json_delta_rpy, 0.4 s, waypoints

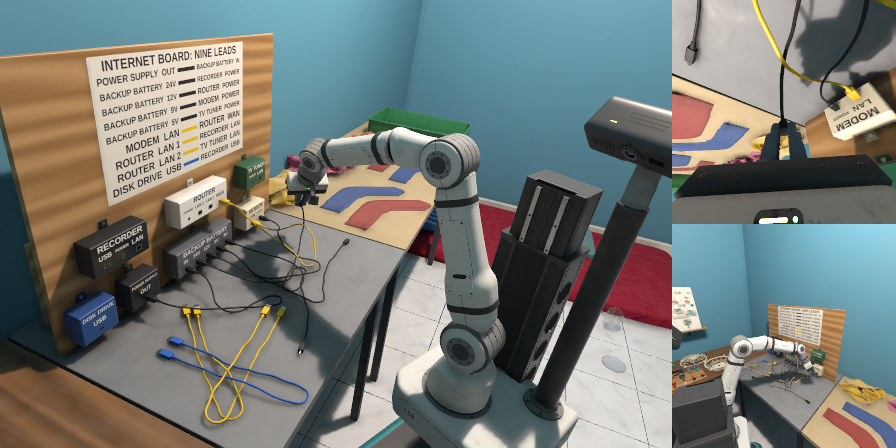R 91 -613 882, -20 -50 -84, 93 -38 0, 11. Base. Camera 833 341 1457, -61 -64 -47, -76 64 10

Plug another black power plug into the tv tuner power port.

{"arm": {"position": {"x": 55.1, "y": -2.2, "z": 53.3}, "rotation": {"roll": 0.7, "pitch": -0.3, "yaw": 31.5}, "grip": 0.00}}
